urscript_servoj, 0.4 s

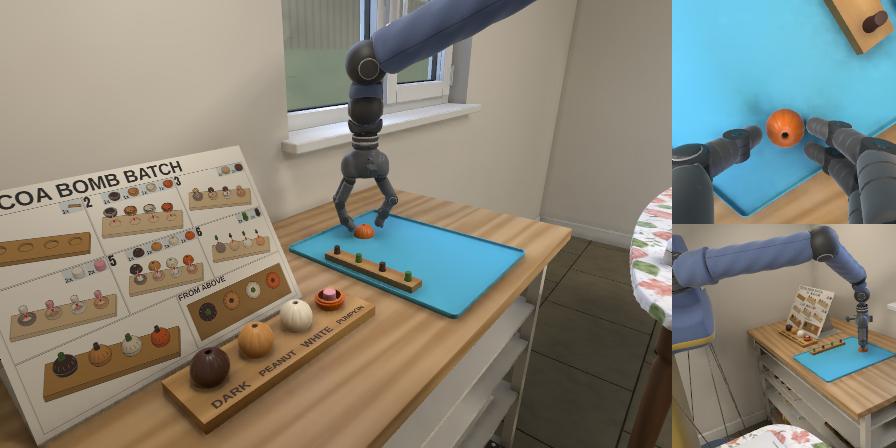R joints 97 21 -123 76 -62 13 86, 906 -156 44, 0 -1 -100, 50 87 -1, 48, tips 0 -36 177, 15 34 178, -15 35 178. Torso joints 759. Base. Camera 173 450 415, 76 -54 -37, -58 -81 -1
servoj([1.6989, 0.3620, -2.1525, 1.3233, -1.0795, 0.2318, 1.5082])
rq_move(175)
set_thumb([0.000, -0.036, 0.177])
set_index([0.015, 0.034, 0.178])
set_middle([-0.015, 0.035, 0.178])
set_torso([0.759])
set_base([0.000, 0.000, 0.0000])

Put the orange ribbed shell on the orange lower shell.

servoj([1.6768, 0.3596, -2.1522, 1.3127, -1.0677, 0.2164, 1.5042])
rq_move(192)
set_thumb([0.000, -0.031, 0.177])
set_index([0.015, 0.029, 0.178])
set_middle([-0.015, 0.030, 0.178])
set_base([0.000, 0.000, 0.0002])
